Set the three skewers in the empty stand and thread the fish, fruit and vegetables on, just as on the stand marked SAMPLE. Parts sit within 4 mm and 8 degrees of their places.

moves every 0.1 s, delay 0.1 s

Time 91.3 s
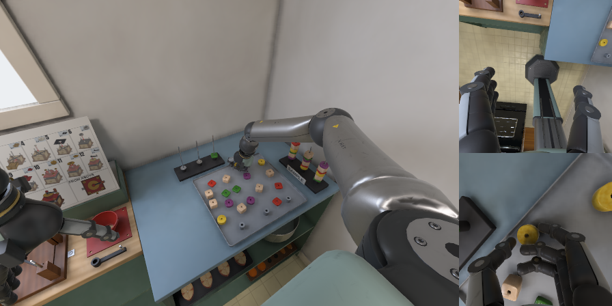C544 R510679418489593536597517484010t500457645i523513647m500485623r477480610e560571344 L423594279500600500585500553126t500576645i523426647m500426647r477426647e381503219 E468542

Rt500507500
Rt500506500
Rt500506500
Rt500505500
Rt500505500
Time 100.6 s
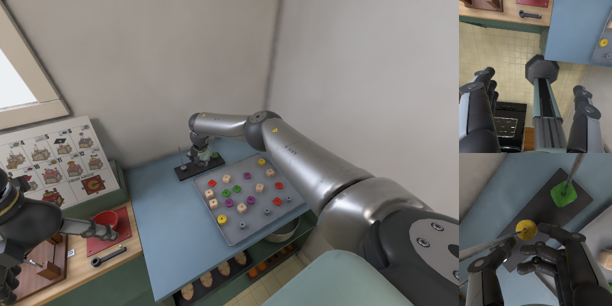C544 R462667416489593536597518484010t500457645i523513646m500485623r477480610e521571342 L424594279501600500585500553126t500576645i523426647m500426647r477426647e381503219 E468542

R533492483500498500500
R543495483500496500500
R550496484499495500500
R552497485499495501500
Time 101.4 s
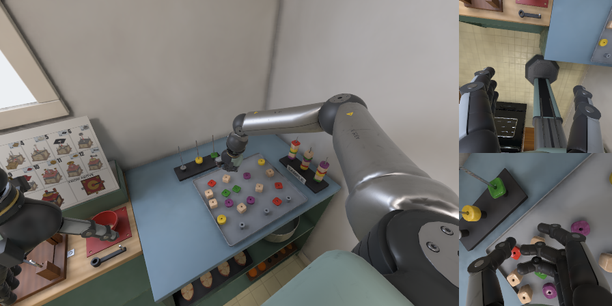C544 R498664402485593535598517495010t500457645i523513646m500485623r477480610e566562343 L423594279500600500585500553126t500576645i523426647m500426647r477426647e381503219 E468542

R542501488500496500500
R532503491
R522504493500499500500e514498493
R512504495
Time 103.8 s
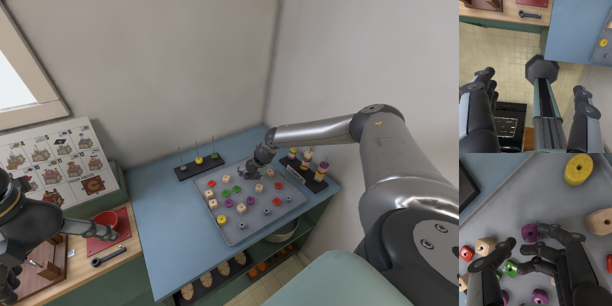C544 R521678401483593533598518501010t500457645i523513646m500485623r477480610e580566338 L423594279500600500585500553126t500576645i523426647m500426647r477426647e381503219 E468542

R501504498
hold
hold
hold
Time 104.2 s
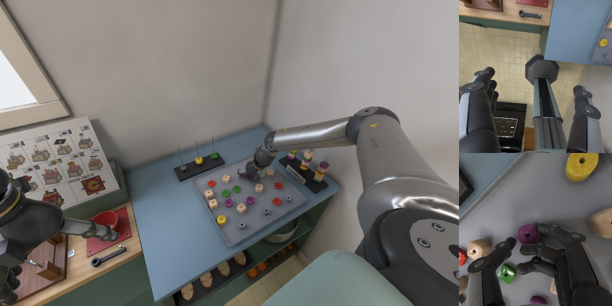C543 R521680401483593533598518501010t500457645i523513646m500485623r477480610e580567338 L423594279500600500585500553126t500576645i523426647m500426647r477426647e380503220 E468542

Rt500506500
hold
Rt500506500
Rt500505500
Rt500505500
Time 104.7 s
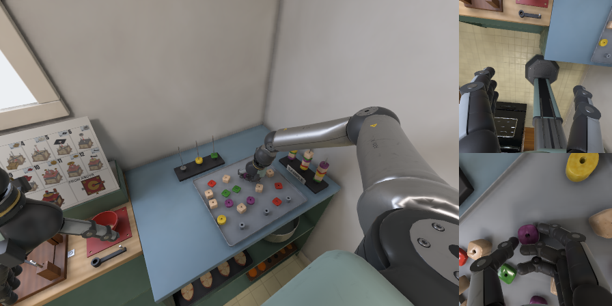C543 R521680401483593533598518501005t500463645i523513646m500485623r477480610e580567338 L423594279500600500585500553126t500576645i523426647m500426647r477426647e380503220 E468542

Rt500505500
Rt500505500
Rt500505500i500500501
hold
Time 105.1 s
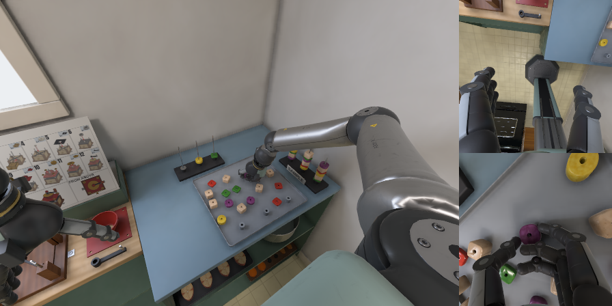C543 R521680401483593533598518501000t500467645i523514647m500485623r477480610e580567338 L423594279500600500585500553126t500576645i523426647m500426647r477426647e380503220 E468542

Ri500498500
Ri500497499
Ri500496499
hold
R499493499
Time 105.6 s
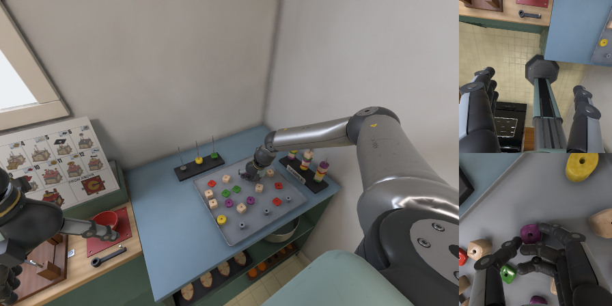C543 R521680401483593533598518501000t500468645i523514647m500485623r477480610e580567338 L423594279500600500585500553126t500576645i523426647m500426647r477426647e380503220 E468542

R497486499
R489480499
R479475498
R468473497
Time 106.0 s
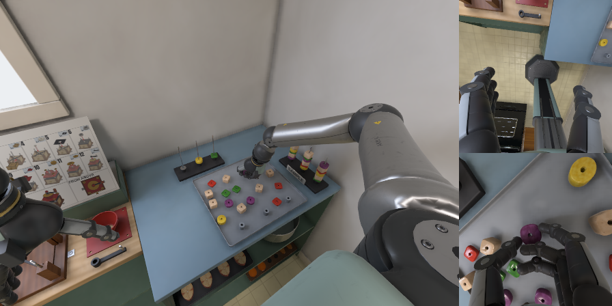C543 R516672401483593534598518501000t500468645i523514647m500485623r477480610e579564339 L423594279500600500585500553126t500576645i523426647m500426647r477426647e380503220 E468542

R460473498500501500500
R455473498500502500500
R454475498
R454476498500501499500e461490511
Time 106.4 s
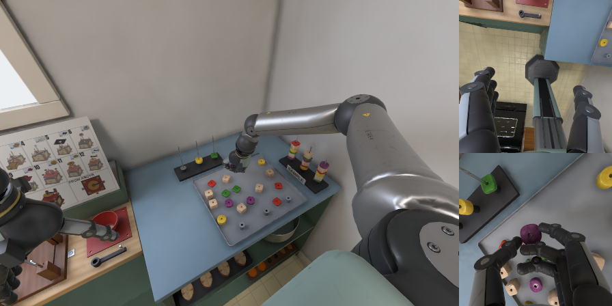C543 R497661401483593534598518499000t500468645i523514647m500485623r477480610e568561343 L423594279500600500585500553126t500576645i523426647m500426647r477426647e381503220 E468542

R455476497500502499500e460489510
R453476498500502500500e457491508
R454477497500502500500
R455476497500502500500
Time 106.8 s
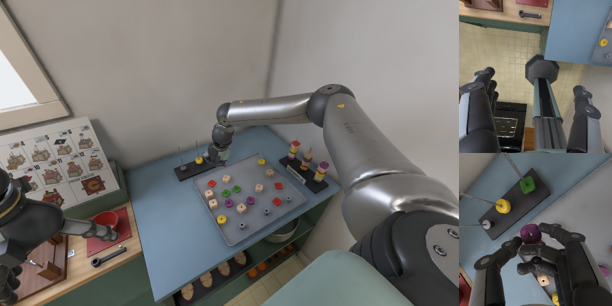C543 R480652400485593534598518497000t500468645i523514647m500485623r477480610e555557346 L423594279500600500585500553126t500576645i523426647m500426647r477426647e381503220 E468542

R453476498
R454477498500501500500
R456477497500502500500
R459478498
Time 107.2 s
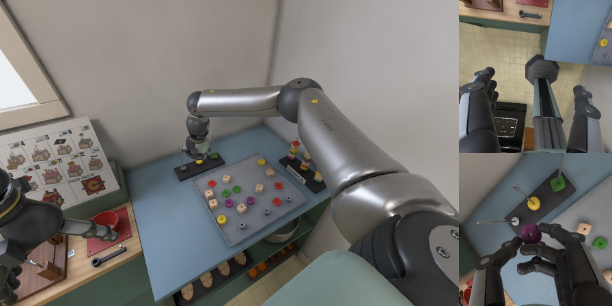C544 R460642400485593534598518494000t500468645i523514647m500485623r477480610e537554346 L423594279500600500585500553126t500576645i523426647m500426647r477426647e381503220 E468542

R466482498
R476487498500501500500
R483490498
R490493499
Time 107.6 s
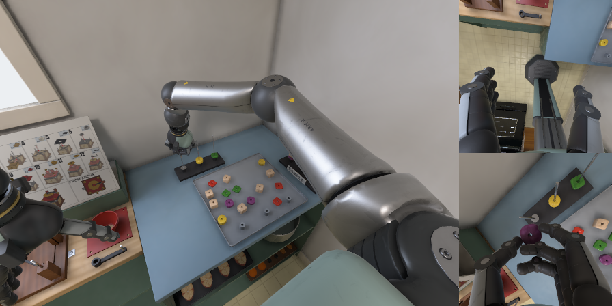C543 R446635399486593534598518492000t500468645i523514647m500485623r477480610e522551343 L424594279500600500585500553126t500576645i523426647m500426647r477426647e381503220 E468542

R493495499501500500500
R495497499
R497497499
hold
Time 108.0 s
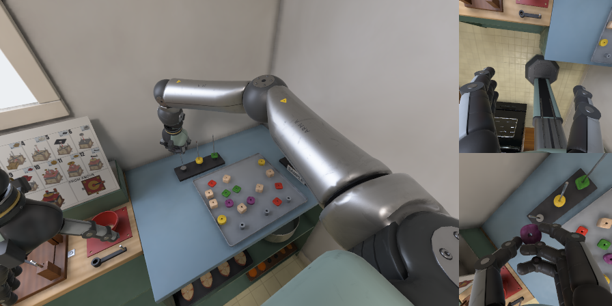C543 R442633400486593535598518492000t500468645i523514647m500485623r477480610e517551342 L424594279500600500585500553126t500576645i523426647m500426647r477426647e381503220 E468542

hold
hold
hold
R501499499
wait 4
R502499498
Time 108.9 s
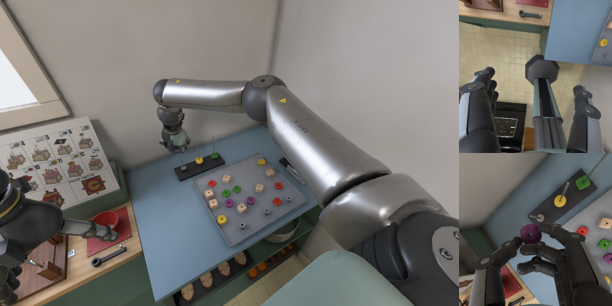C543 R442633400486593535598518493000t500468645i523514647m500485623r477480610e517551341 L424594279500600500585500553126t500576645i523426647m500426647r477426647e381503220 E468542

hold
R502499499
hold
hold
hold
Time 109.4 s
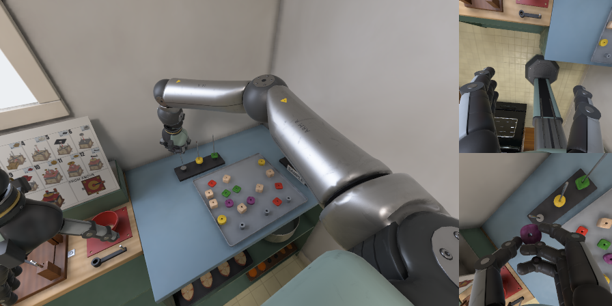C543 R442633399486593535598518493000t500468645i523514647m500485623r477480610e517551342 L424594279500600500585500553126t500576645i523426647m500426647r477426647e381503219 E468542

R501499505
R501500511
R501500515
R501500516
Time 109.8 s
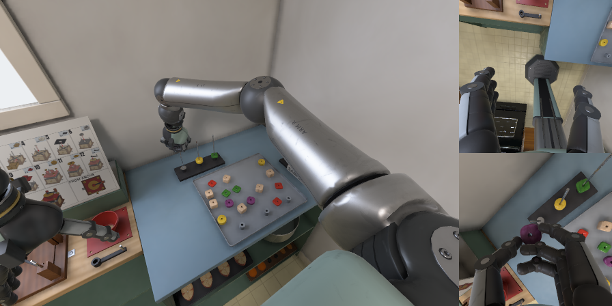C543 R442634403486593535598518493000t500468645i523514647m500485623r477480610e515551341 L424594279500600500585500553126t500576645i523426647m500426647r477426647e381503220 E468542

R500499511500500500500
R501499506
R501502502
R502505499
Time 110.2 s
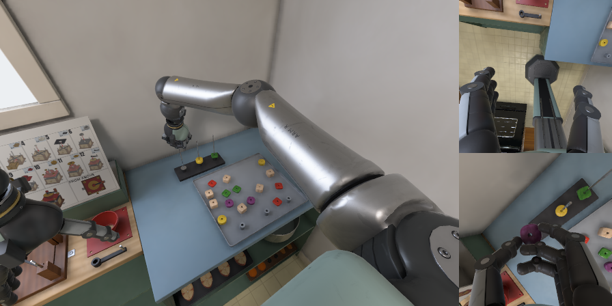C543 R442634408486593535598517493000t500468645i523514647m500485623r477480610e511553339 L424594279500600500585500553126t500576645i523426647m500426647r477426647e381503219 E468542

R502505498
R502505499
R501507499
R501511498
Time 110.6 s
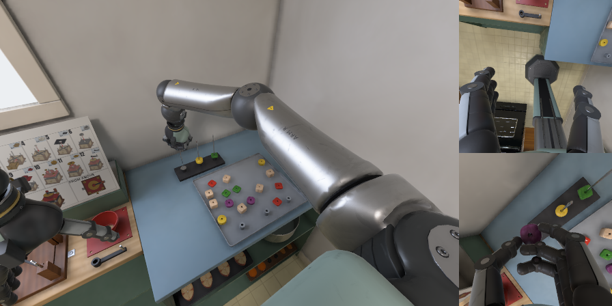C543 R442637408486593535598517493000t500468645i523514647m500485623r477480610e511554339 L424594279500600500585500553126t500576645i523426647m500426647r477426647e381503219 E468542

R501519498
R502527498
R502532498
R501535498
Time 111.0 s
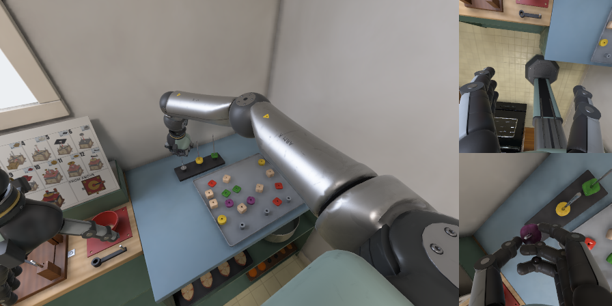C543 R442647408486593535598517493000t500468645i523514647m500485623r477480610e510559339 L424594279500600500585500553126t500576645i523426647m500426647r477426647e381503220 E468542

R501536498
R502535498
R503531498
R504526498
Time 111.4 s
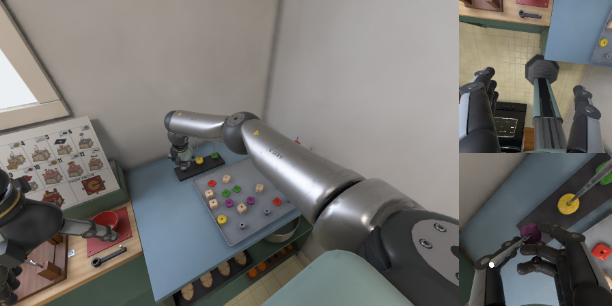C544 R442663408486593535598517493000t500468645i523514647m500485623r477480610e506569336 L424594279500600500585500553126t500576645i523426647m500426647r477426647e381503219 E468542

R504518498
R505510498
Ri500500499
R504500499i500502500
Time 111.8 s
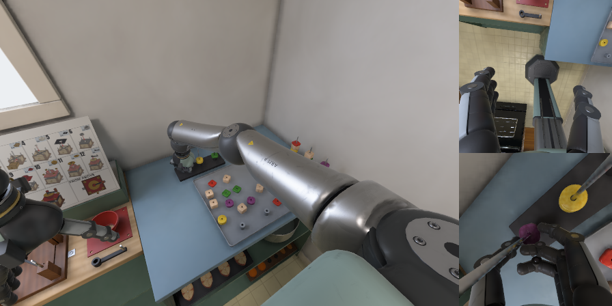C543 R443670408486593535598518493000t500467645i523512647m500485623r477480610e504575334 L424594279500600500585500553126t500576645i523426647m500426647r477426647e381503220 E468542

Ri500502500
Ri500501500
Rt500494500i500499500
Rt500493500
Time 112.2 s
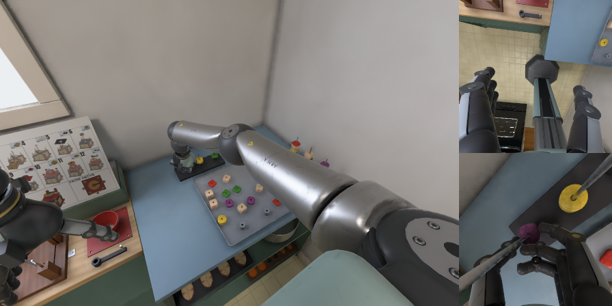C543 R443670408486593535598518493001t500466645i523514647m500485623r477480610e503576334 L424594279501600500585500553126t500576645i523426647m500426647r477426647e381503220 E468542

Rt500492501
Rt500492500
Rt500497500
Rt500500499
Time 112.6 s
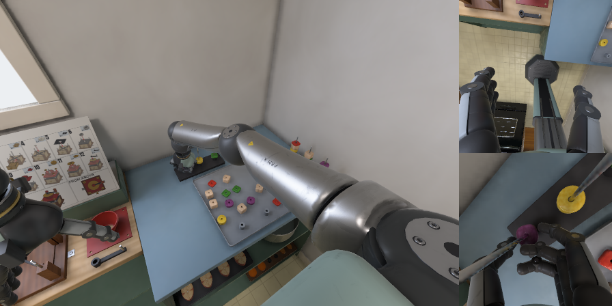C544 R443670408486593535598518493009t500458646i523513647m500485623r477480610e503576334 L424594279500600500585500553126t500576645i523426647m500426647r477426647e381503219 E468542

Rt500502499
Rt500502499
hold
Rt500501500
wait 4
R502498497
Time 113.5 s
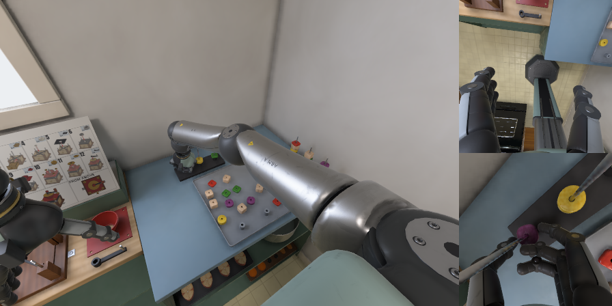C543 R443670408486593535598518493007t500461645i523513647m500485623r477480610e503575334 L424594279500600500585500553126t500576645i523426647m500426647r477426647e381503220 E468542

hold
hold
hold
R506496493
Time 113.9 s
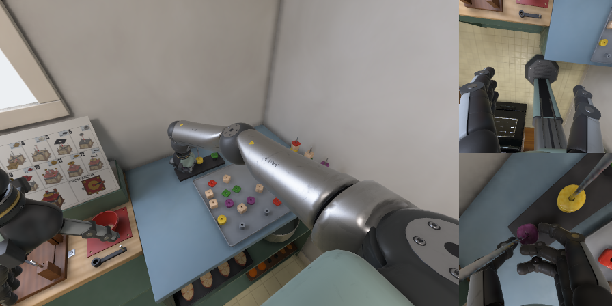C543 R443670408486593535598518493007t500461645i523513647m500485623r477480610e504575334 L424594279500600500585500553126t500576645i523426647m500426647r477426647e381503220 E468542

R509492488
R515490488
R520491488
R531492490
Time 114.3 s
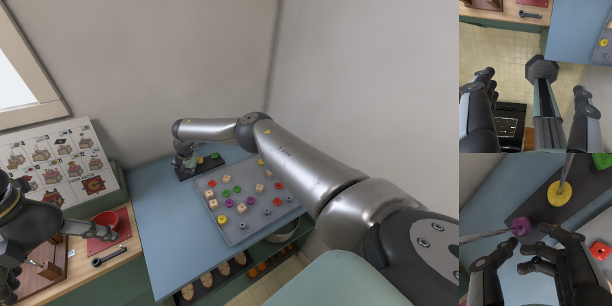C543 R448667404486593535598518493007t500461645i523513647m500485623r477480610e513571339 L424594279501600500585500553126t500576645i523426647m500426647r477426647e381503219 E468542

R541494492
R548495495
R551496496
R553497498
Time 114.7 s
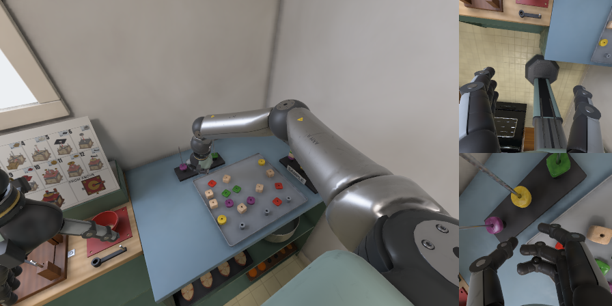C543 R466665401486593535598517493007t500461645i523513647m500485623r477480610e534566345 L424594279501600500585500553126t500576645i523426647m500426647r477426647e381503219 E468542

R553497498
R552497498
R553497498
R551497498
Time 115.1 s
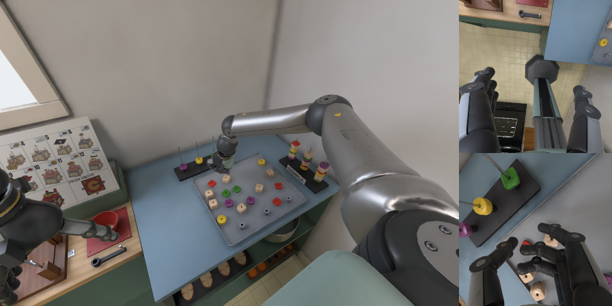C543 R489664401486593535598517493007t500461645i523513647m500485623r477480610e556563345 L423594279500600500585500553126t500576645i523426647m500426647r477426647e381503219 E468542

R553497498e540493490
R553497498
R553497498
R552497498
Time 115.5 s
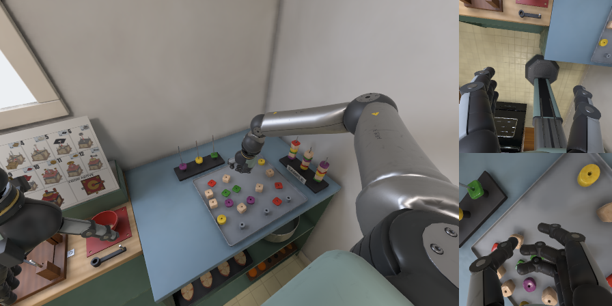C543 R515663400486593535598518493007t500461645i523513647m500485623r477480610e580560339 L423594279500600500585500553126t500576645i523426647m500426647r477426647e381503219 E468542

R552498498
R550498498
R549499497
R541501497
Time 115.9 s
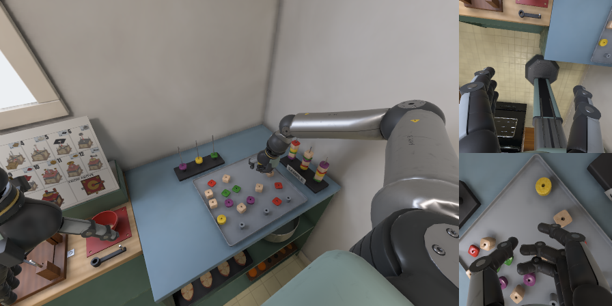C543 R538663400486593534598518493007t500461645i523513647m500485623r477480610e596560329 L423594279500600500585500553126t500576645i523426647m500426647r477426647e380503219 E468542

R531502498
R521503499
R512504499
R505504498
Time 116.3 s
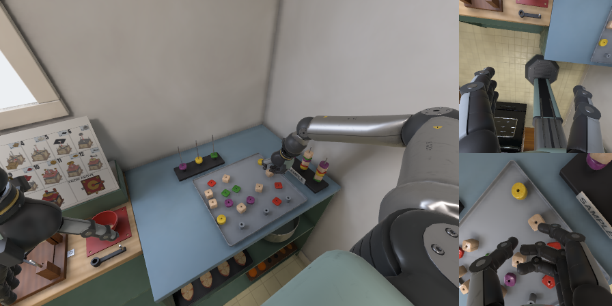C543 R548665400486593534598518492007t500461645i523513647m500485623r477480610e601561325 L423594279500600500585500553126t500576645i523426647m500426647r477426647e380503220 E468542

R501503499
hold
hold
hold
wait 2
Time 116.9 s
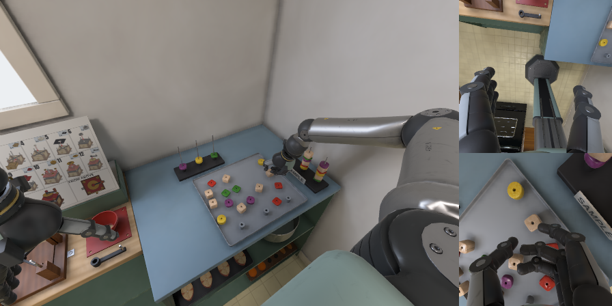C543 R548666400486593534598517492007t500461645i523513647m500485623r477480610e601561325 L423594279500600500585500553126t500576645i523426647m500426647r477426647e380503220 E468542

R498498499
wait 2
R499499499
hold
R500499499
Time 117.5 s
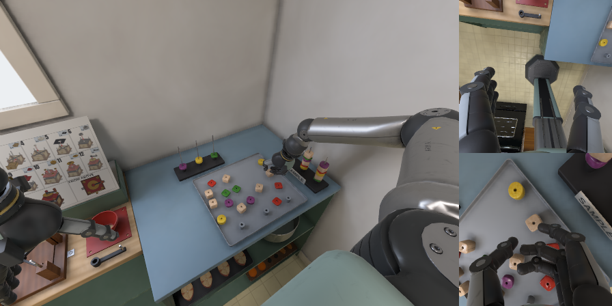C543 R548666400486593534598517493007t500461645i523513647m500485623r477480610e601561326 L423594279500600500585500553126t500576645i523426647m500426647r477426647e380503220 E468542

R501503502
R501508505
R501514508
R501519509e485503511
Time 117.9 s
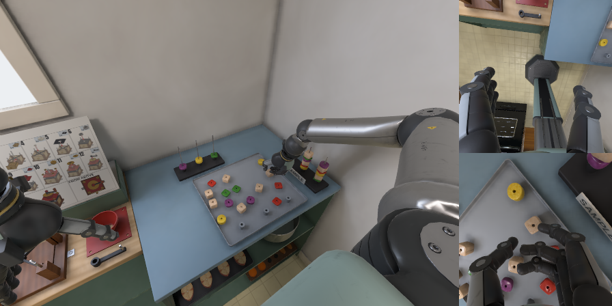C543 R548669402486593534598517492007t500461645i523513647m500485623r477480610e598562328 L423594279500600500585500553126t500576645i523426647m500426647r477426647e380503220 E468542

R501518505
R500514501
R500509498
R500504498
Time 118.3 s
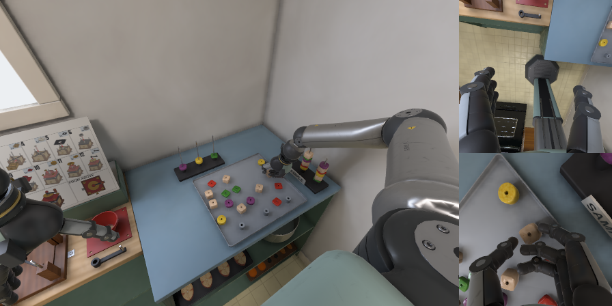C544 R548677404486593534598517493007t500461645i523513647m500485623r477480610e594564330 L423594279500600500585500553126t500576645i523426647m500426647r477426647e380503219 E468542

hold
hold
hold
R500499499t500505500
hold
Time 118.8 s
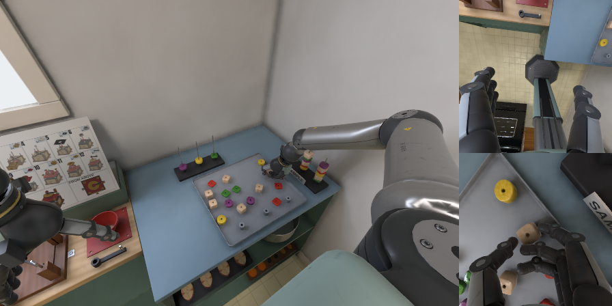C543 R548678404486593534598517493006t500461645i523513647m500485623r477480610e594565330 L423594279500600500585500553126t500576645i523426647m500426647r477426647e380503220 E468542

hold
Rt500504501
Rt500504501
Rt500504500
Rt500505500
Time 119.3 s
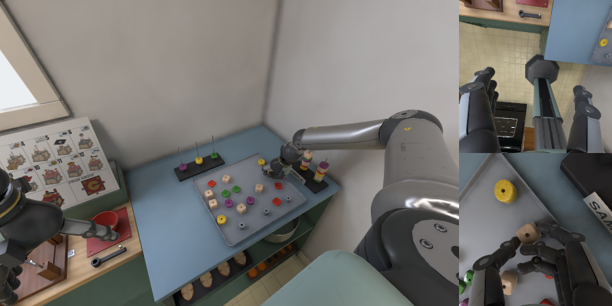C543 R548678404486593534598517493001t500466646i523513647m500485623r477480610e594565330 L423594279500600500585500553126t500576645i523426647m500426647r477426647e380503220 E468542

Rt500505500
Rt500505500
Rt500505500
Rt500505499i500500499
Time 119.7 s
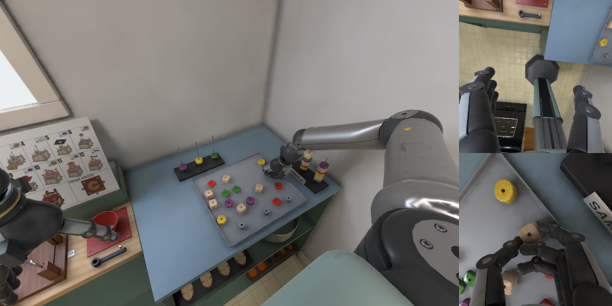C543 R548678404486593534598517493000t500471646i523513647m500485623r477480610e594565330 L423594279500600500585500553126t500576645i523426647m500426647r477426647e380503220 E468542

hold
R499498499
R499492499t500503500i500497499
R497485499
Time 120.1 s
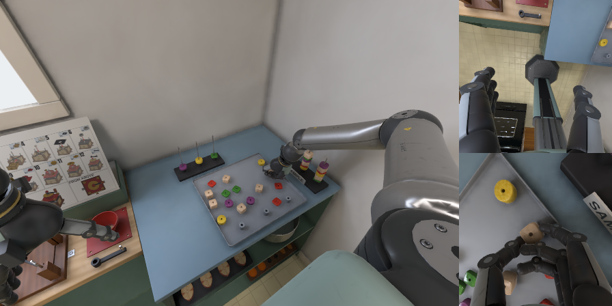C543 R548678404486593534598517493000t500474645i523515647m500485623r477480610e594564330 L423594279500600500585500553126t500576645i523426647m500426647r477426647e380503220 E468542

R488478501
R477473504
R466470507500501500500
R458470508500502500500
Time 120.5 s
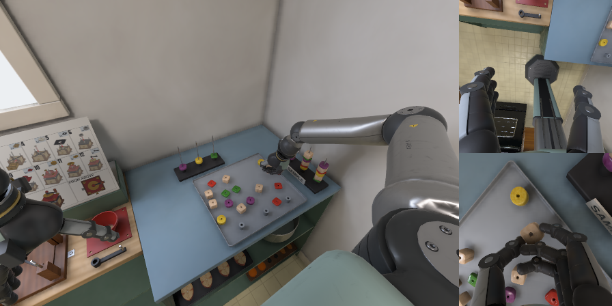C543 R541668406486593535598518492000t500474646i523515647m500485623r477480610e592561332 L423594279500600500585500553126t500576645i523426647m500426647r477426647e380503220 E468542

R454471509500502500500
R454473509500502499500
R453474510
R453474509500502500500
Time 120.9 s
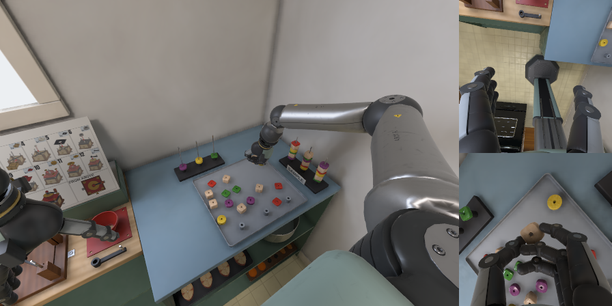C543 R524657410487593535598518490000t500474646i523515647m500485623r477480610e583559337 L423594279500600500585500553126t500576645i523426647m500426647r477426647e380503220 E468542

R453473509500502500500e458489515
R453473509500502500500e454488514
R453473509500502500500
R454474508500502500500
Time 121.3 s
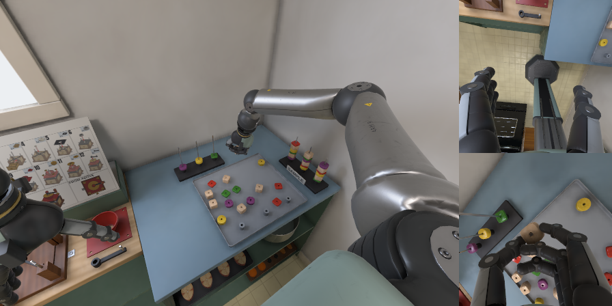C543 R501645415488593535598518487000t500474646i523515647m500485623r477480610e561553345 L423594279500600500585500553126t500576645i523426647m500426647r477426647e381503220 E468542

R457476508501502500500
R462479507
R472484505
R480487503
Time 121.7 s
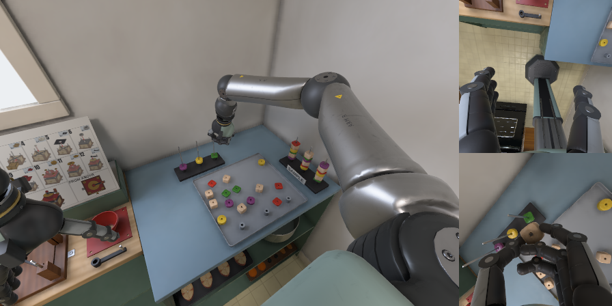C544 R483635419489593536597518485000t500474646i523515647m500485623r477480610e545550346 L423594279500600500585500553126t500576645i523426647m500426647r477426647e381503220 E468542

R488491501500501500500
R492493501
R494496500
R496497500
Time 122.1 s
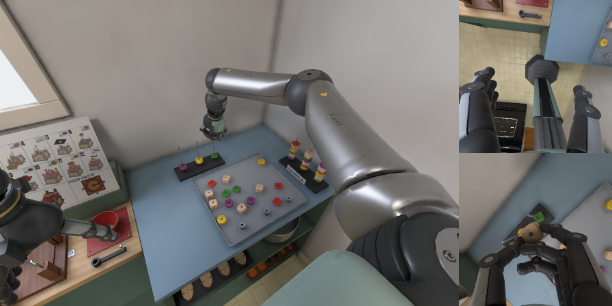C544 R478632420489593536597517484000t500474646i523515647m500485623r477480610e540549346 L424594279500600500585500553126t500576645i523426647m500426647r477426647e381503219 E468542

hold
hold
hold
hold
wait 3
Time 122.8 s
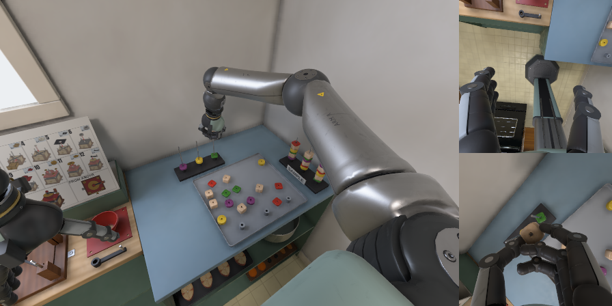C544 R477631420489593536597518484000t500474646i523515647m500485623r477480610e539549346 L423594279500600500585500553126t500576645i523426647m500426647r477426647e381503219 E468542

R501499498
hold
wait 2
R500499504
R500500510
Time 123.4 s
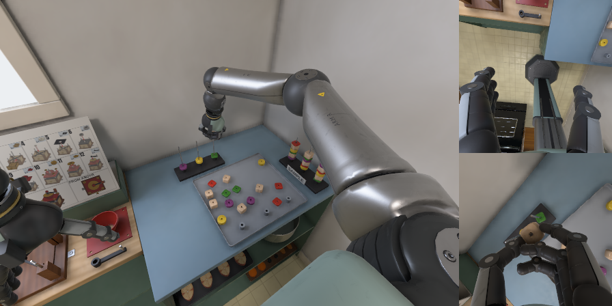C544 R477631421489593536597518484000t500474646i523515647m500485623r477480610e539549346 L423594279500600500585500553126t500576645i523426647m500426647r477426647e381503219 E468542

R500500514
R500500515
R501500511
R501500505
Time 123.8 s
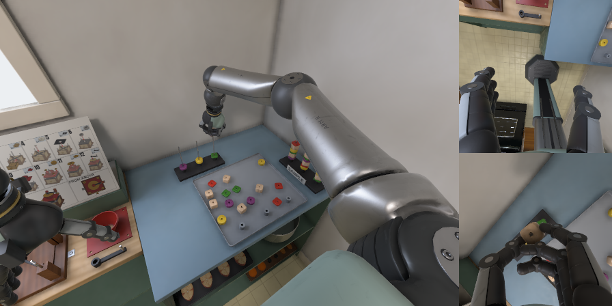C544 R477632427489593536597518484000t500474646i523515647m500485623r477480610e533551345 L423594279500600500585500553126t500576645i523426647m500426647r477426647e381503219 E468542

R501501501
R501503499
R501505498
R500506498
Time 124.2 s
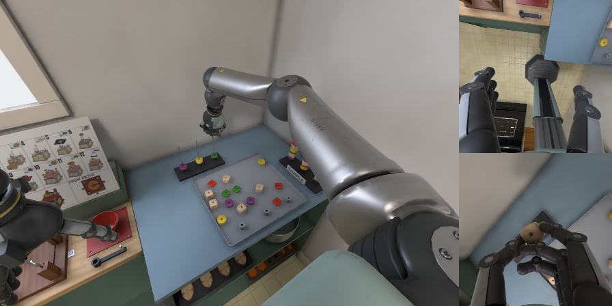C543 R477633429489593536597518484000t500474646i523515647m500485623r477480610e531552345 L424594279500600500585500553126t500576645i523426647m500426647r477426647e381503219 E468542

R500507498
R501510498
R501517498
R501525498
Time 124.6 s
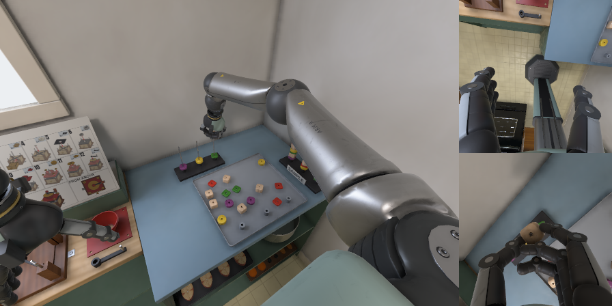C544 R477639429489593536597517484000t500474646i523515647m500485623r477480610e530556345 L423594279500600500585500553126t500576645i523426647m500426647r477426647e381503219 E468542

R501531497
R501533498
R501533498
R501532497
